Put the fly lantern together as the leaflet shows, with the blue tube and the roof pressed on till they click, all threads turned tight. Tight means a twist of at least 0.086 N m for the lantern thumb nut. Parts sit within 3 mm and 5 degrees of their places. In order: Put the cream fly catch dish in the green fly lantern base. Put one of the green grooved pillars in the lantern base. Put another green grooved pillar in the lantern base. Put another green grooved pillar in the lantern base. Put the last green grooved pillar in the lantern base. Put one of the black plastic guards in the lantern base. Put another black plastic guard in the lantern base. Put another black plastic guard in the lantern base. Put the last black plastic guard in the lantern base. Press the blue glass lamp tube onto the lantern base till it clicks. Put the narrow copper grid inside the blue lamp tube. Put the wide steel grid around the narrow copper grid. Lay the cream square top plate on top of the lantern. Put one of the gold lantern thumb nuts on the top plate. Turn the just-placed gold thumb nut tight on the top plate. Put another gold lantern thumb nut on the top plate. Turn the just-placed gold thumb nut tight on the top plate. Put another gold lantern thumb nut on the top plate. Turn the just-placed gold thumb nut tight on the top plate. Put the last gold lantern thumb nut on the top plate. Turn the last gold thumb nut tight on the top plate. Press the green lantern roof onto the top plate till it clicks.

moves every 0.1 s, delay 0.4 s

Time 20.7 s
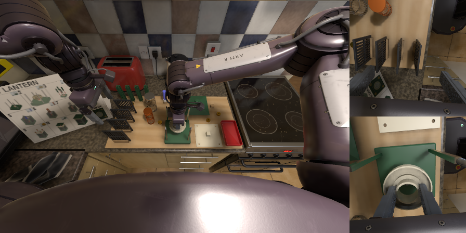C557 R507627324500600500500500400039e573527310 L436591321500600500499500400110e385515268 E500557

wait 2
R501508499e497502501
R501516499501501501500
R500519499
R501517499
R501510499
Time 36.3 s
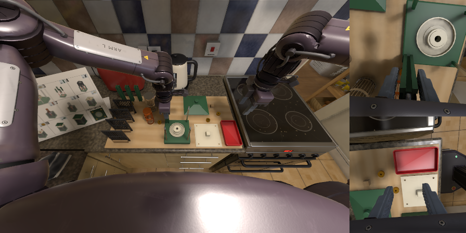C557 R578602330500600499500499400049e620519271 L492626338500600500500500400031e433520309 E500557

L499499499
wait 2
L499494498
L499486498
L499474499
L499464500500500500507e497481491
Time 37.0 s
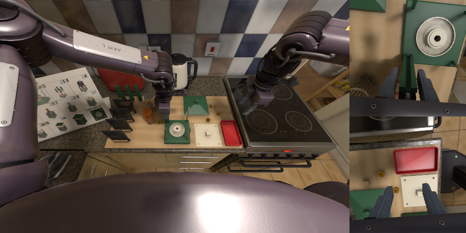C557 R578602330500600499500499400049e620519271 L492626338500600500500500400031e433520309 E500557

L496457501e497477488
L493457504e496479487
L483470515e493487490
L472485525e492495495
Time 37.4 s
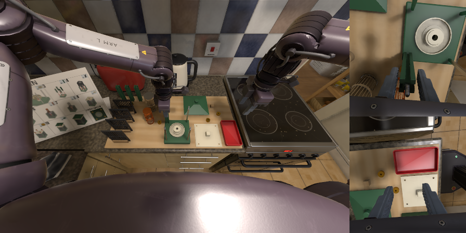C557 R578602330500600499500499400049e620519271 L492620338500600500500500400031e432516307 E500557

L465498532e493502500
L462506536e495507503
L462510536e495515507
L462510535e496518509
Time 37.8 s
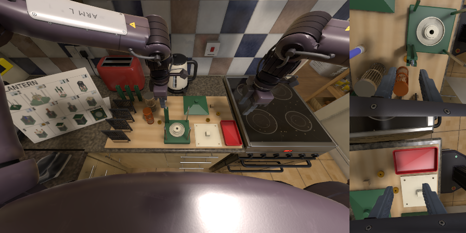C557 R578602330500600499500499400049e620520272 L488604342500600501500501400038e429508302 E500557

L461509535e498520510
L461509535e502521511
L462510535
L464510534
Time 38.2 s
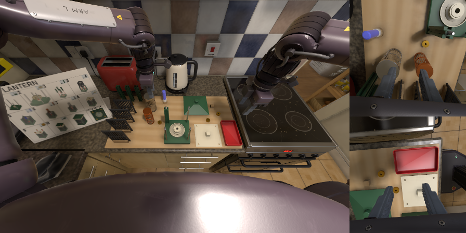C557 R578602330500600499500499400049e621520271 L473605357500600500499500400038e426511302 E500557

L469510529e515525513
L476511522
L485512512
L494510503
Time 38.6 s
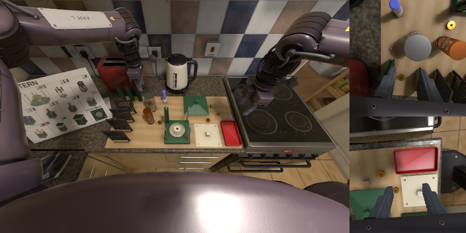C557 R578603330500600500500500400049e621520271 L456610373500600500500500400038e426519307 E500557

L498505499
L499501498
hold
hold
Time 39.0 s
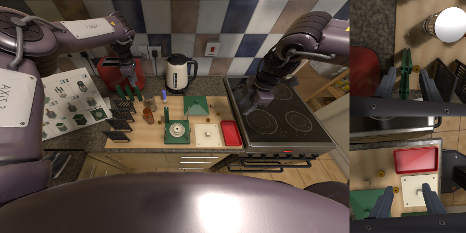C557 R578602330500600499500499400049e621520270 L445615384500600500499500400038e431527310 E500557

hold
hold
L499505498
L499511498500500499500
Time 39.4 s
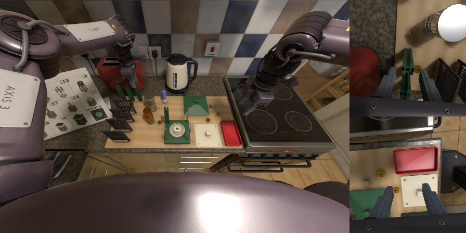C557 R578602330500600499500499400049e621520271 L445616384500600500500500400038e431528311 E500557

L499520498e503519505
L499528498e504525506
L498528497e503525505
L499523498
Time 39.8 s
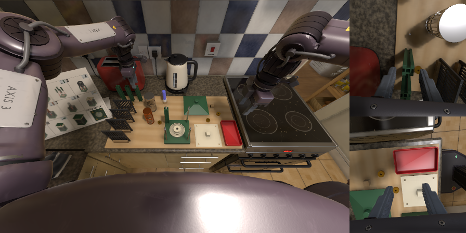C557 R578602330500600499500499400049e621520271 L445618385500600500499500400038e431529311 E500557

L499516498
L499509497
L499503497
hold
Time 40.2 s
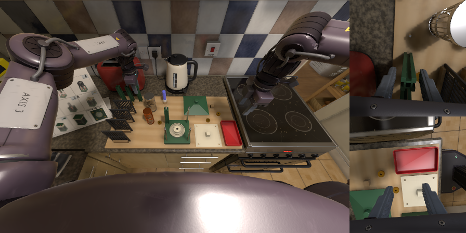C557 R578603330500600499500499400049e621520271 L445630384500600500500500400038e430537312 E500557

hold
L500500498500500500477
hold
hold
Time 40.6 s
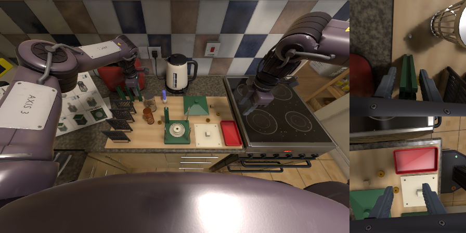C557 R578603330500600499500499400049e621520271 L445633384500600500500500400038e430540313 E500557

hold
hold
hold
hold
hold
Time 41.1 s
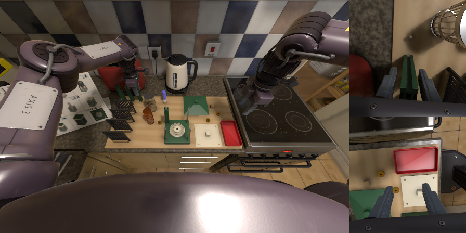C557 R578603330500600499500499400049e621520271 L445634384500600500500500400028e431541313 E500557

L499499497500500500490
L499498497
L499493498
L499487498
L499476497
L499467494
L500463483
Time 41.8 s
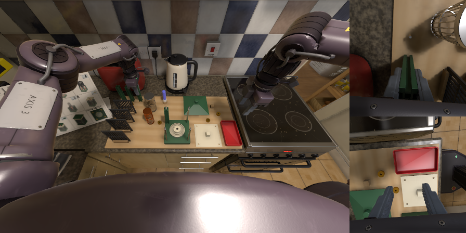C557 R578603330500600499500499400049e621520271 L445633384500600500499500400020e431540313 E500557

L501463471
L502464463
L505465459e474474480
L514468461e486472482
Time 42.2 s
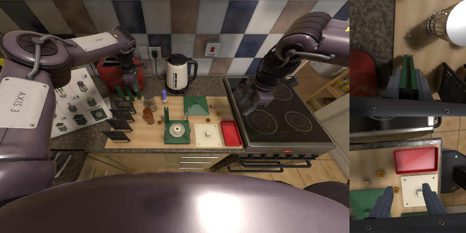C557 R578603330500600499500499400049e621520271 L445624384500600500499500400020e429535312 E500557

L525471465e499472486
L535476471e509476492
L542479476e518478497
L546481480e524483501
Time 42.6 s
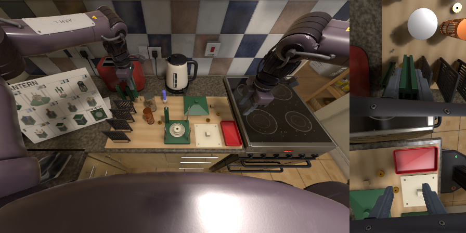C557 R578602330500600499500499400049e621520271 L447608370500600501500501400020e415522303 E500557

L547482483e526488504
L547483484e530485502
L546483483e531485501
L546483482e531489501
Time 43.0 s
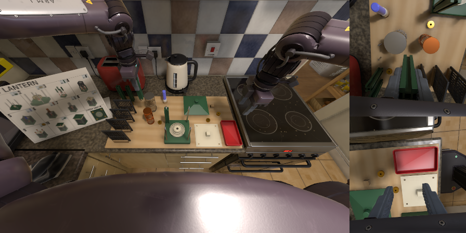C557 R578602330500600499500499400049e621520271 L461597357500600500500500400020e416511298 E500557

L546483483e534488498
L546483484e536488497
L546484484e536493499
L545487484e535498500
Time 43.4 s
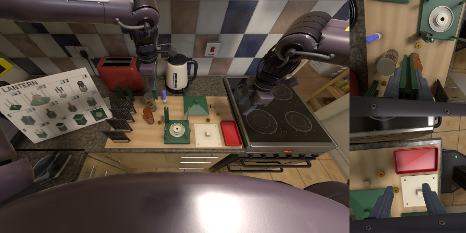C557 R578603330500600499500499400049e621520271 L482589350500600500500500400020e428504298 E500557

L542494485e535498497
L533505488e529500497
L522515491e520506503
L510517495e510509506
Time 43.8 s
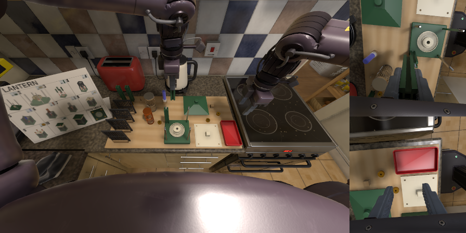C557 R578603330500600499500499400049e620520271 L503582343500600500500500400020e443499297 E500557

L501514498
L498507499
hold
L499499498
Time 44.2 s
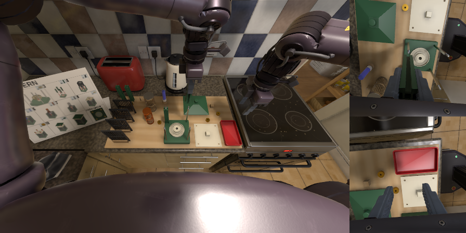C557 R578602330500600499500499400049e620519272 L518584338500600500500500400020e454499297 E500557

hold
hold
L499502499
R498499499 L499504499
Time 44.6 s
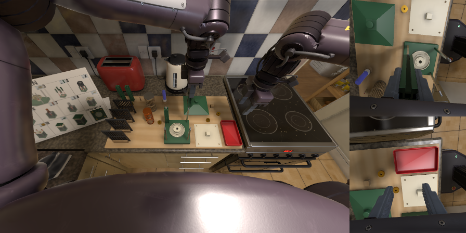C557 R578602330500600499500499400049e620519271 L519587338500600500500500400020e455501298 E500557

L499505499
L499505499501500500500
L499504498
L499504498
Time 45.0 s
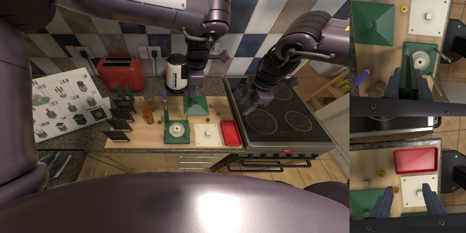C557 R578602330500600499500499400049e620519271 L519588338500600500500500400020e455501298 E500557

L499505498
L499505499
L498505499
L499505498
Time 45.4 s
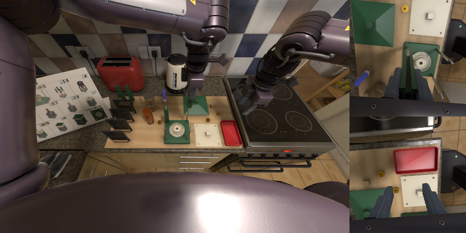C557 R578602330500600499500499400049e620519271 L520590338500600501500501400020e455502299 E500557

L499505498
L499504499
L499503499
L499502499
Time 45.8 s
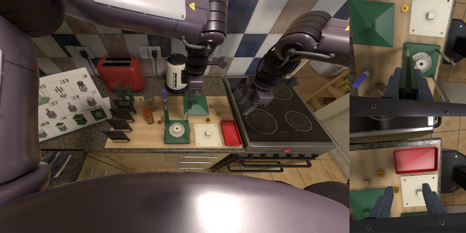C557 R578602330500600499500499400049e620519271 L520593338500600501500501400020e455503300 E500557

L499501498
hold
hold
L499506499
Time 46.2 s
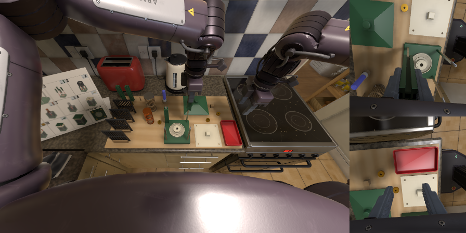C557 R578602330500600499500499400049e620519271 L520595338500600501500501400020e455504301 E500557

L499515499
L499526499
L499535499
L499542499e507521511
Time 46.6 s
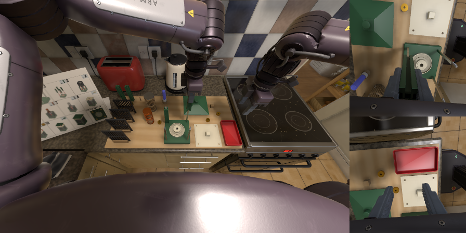C557 R578602330500600499500499400049e620519271 L520595338500600501500501400020e455504301 E500557

L499543499
L499537498
L499530498
L499520499
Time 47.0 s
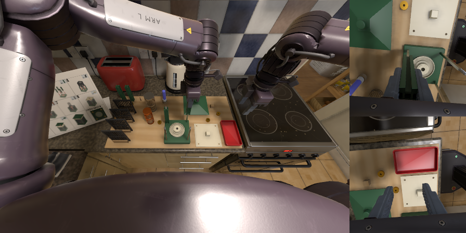C557 R578602330500600499500499400049e620519271 L520607338500600500500500400020e456510305 E500557

L499511499500500500511
hold
hold
hold
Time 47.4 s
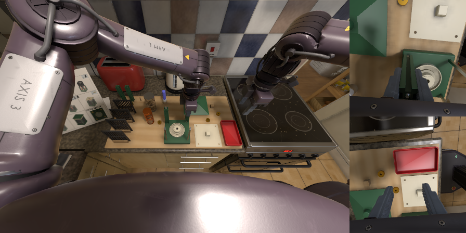C557 R578602330500600499500499400049e620519271 L520624338500600501500501400020e458519308 E500557

hold
L498500499
hold
L498499498
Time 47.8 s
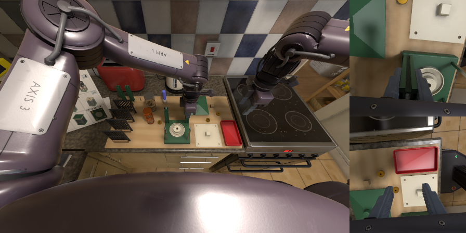C557 R578602330500600500500500400049e620519271 L520627338500600500500500400020e458521309 E500557

hold
hold
hold
L499494499
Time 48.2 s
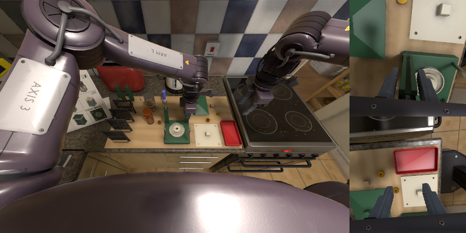C557 R578602330500600499500499400049e620519271 L519627338500600500500500400031e458521309 E500557

L499486499
L499475499
L498466498500500500507e498481492
L495460500e496477490
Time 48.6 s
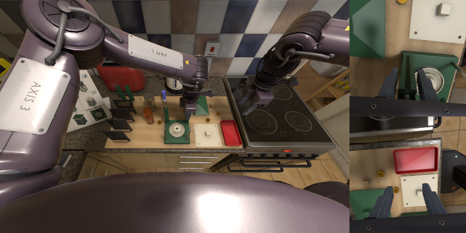C557 R578602330500600499500499400049e620519271 L519627338500600500500500400031e458521309 E500557

L490460503e492479490
L477469510e485484493
L464480518e478490495
L456491522e476495498
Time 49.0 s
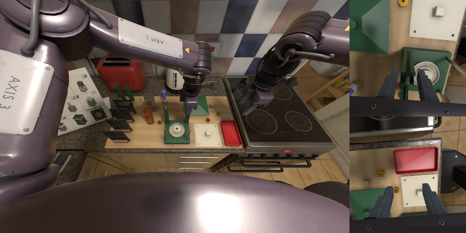C557 R578602330500600499500499400049e620519271 L519615338500600501500501400031e456515307 E500557

L453500523e476500500
L453504523e478502500
L453505522
L454505522e478511504
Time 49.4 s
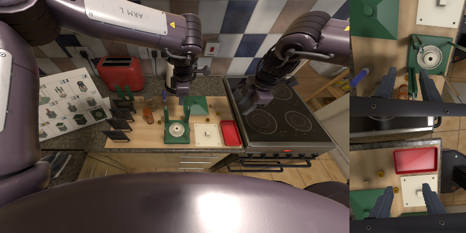C557 R578602330500600499500499400049e620519272 L508603344500600501500501400038e448507304 E500557

L454506522e477517506
L453507523e479519506
L452506523e482518505
L453506522e487515504
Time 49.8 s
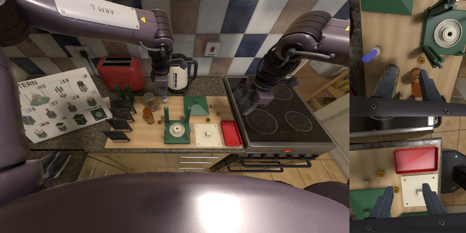C557 R578602330500600499500499400049e620519271 L488604355500600500500500400038e438507303 E500557

L454506522
L454505522e494515505
L454505522e496517506
L454507522
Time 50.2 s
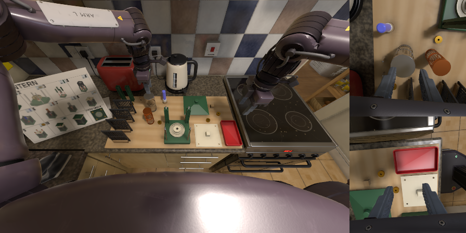C557 R578602330500600499500499400049e621519271 L467608366500600500500500400038e427514305 E500557

L456507521
L463508518e509520510
L472508513
L484509506
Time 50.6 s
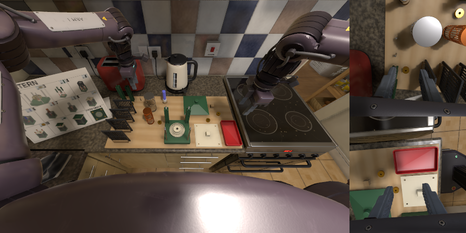C557 R578602330500600500500500400049e621520271 L447611376500600500500500400038e423520306 E500557

L493509501
hold
L499501498
hold
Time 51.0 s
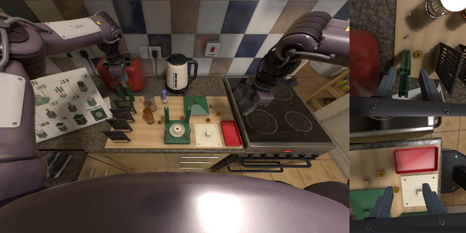C557 R578602330500600499500499400049e621520271 L432615384500600500500500400038e424527309 E500557

hold
hold
hold
hold
L501500497
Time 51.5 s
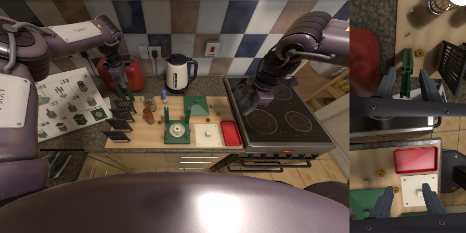C557 R578602330500600499500499400049e621520271 L431617384500600500500500400038e425529309 E500557

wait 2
L499499498
hold
L499502498500501500500
L499506498500502500500
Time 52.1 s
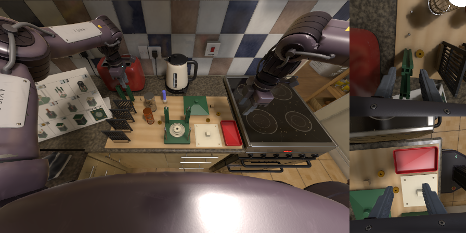C557 R578602330500600499500499400049e621520271 L432617384500600500500500400038e424529309 E500557

L499515498500502500500e504517505
L499525498
L499529497500501500500
L499526498
L499519498e508521504
L500512498
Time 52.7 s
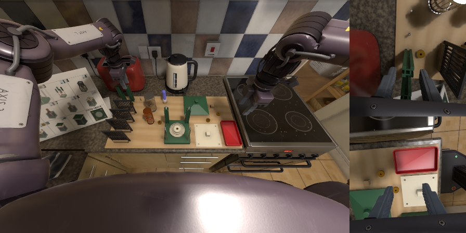C557 R578602330500600499500499400049e621520271 L432620385500600500497500400038e424532310 E500557

L500507497
hold
hold
L499499497500500500477
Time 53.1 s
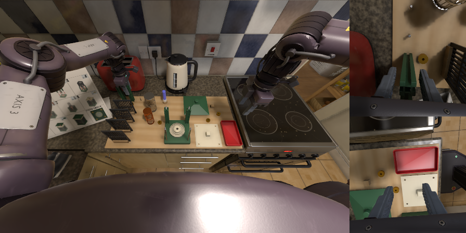C557 R578602330500600499500499400049e621520271 L431631385500600500496500400038e425540311 E500557

hold
hold
hold
hold
hold
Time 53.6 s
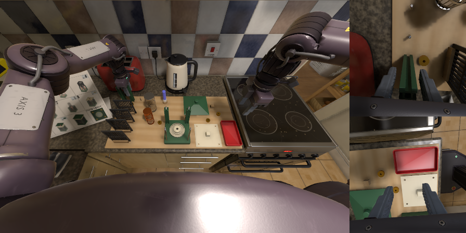C557 R578603330500600499500499400049e621520271 L431634384500600500496500400038e425541312 E500557

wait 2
L500493498500500500490
L500486497
L501476497
L502468495
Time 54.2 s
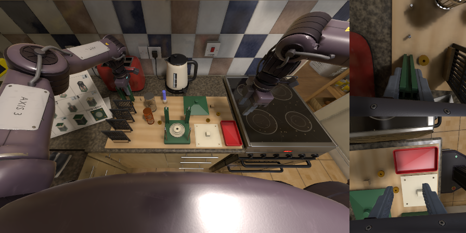C557 R578603330500600499500499400049e621520271 L431634384500600500496500400021e425541311 E500557

L510464486
L518465476
L525467469
L528469466499499499500e489475487
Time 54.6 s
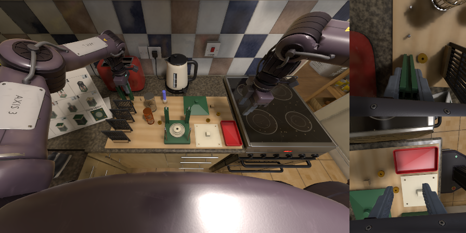C557 R578603330500600499500499400049e621520271 L432628384499600500496500400021e424538311 E500557

L529470465e495472487
L530471465e499471487
L531471465e503471487
L532472465e505474488
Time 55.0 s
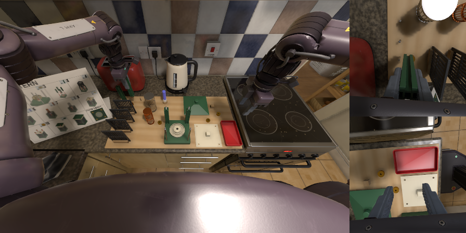C557 R578603330500600499500499400049e621520271 L439613376500600501496501400020e416528306 E500557

L533476465500499500500e508477490
L535479466e511479492
L538483466e512486496
L540487467e516487498
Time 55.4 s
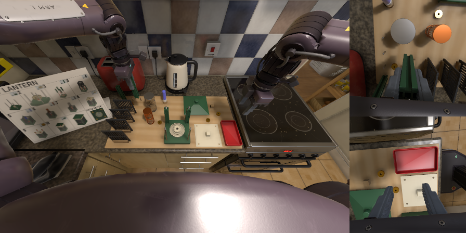C557 R578602330500600499500499400049e621520271 L453599361500600500497500400020e413514298 E500557

L541491468e520486499
L542493469e521490503
L543495468e522495506
L543495468e524497507
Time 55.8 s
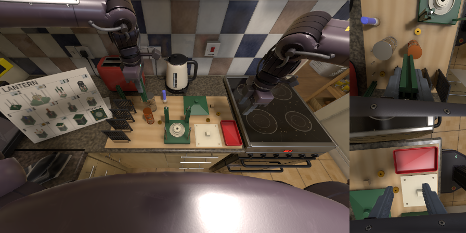C557 R578602330500600499500499400049e621520271 L468590347500600501498501400020e416505294 E500557

L543495469499499499500e526498506
L542495469
L542495469
L540496470
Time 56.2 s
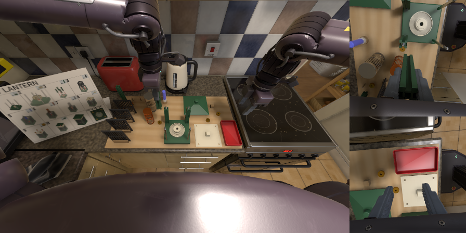C557 R578603330500600499500499400049e620520271 L487587333500600501498501400020e424500294 E500557

L534499474
L526502480
L515506487
L506508494
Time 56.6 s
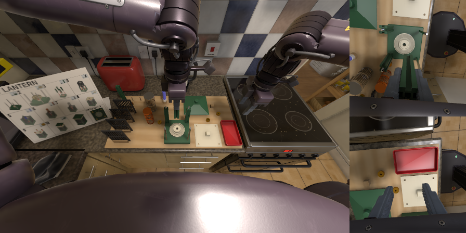C557 R578602330500600499500499400049e620519271 L507585319500600500499500400020e436499296 E500557

L501505498
hold
hold
hold
